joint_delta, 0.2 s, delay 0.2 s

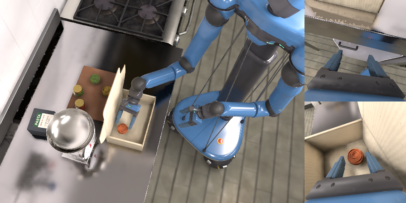R joints 11 12 99 26 -67 147, 654 -239 925, 72 27 -64, 36 -93 0, 64. L joints -38 -14 119 8 -64 163, 390 -63 860, 45 -50 -74, -80 -60 -7, 76. Torso joints 676. Base. Camera 1022 232 2469, -33 -27 -90, -71 70 5

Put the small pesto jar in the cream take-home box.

R550427704502343521500 L500500499500500500500 B500500500
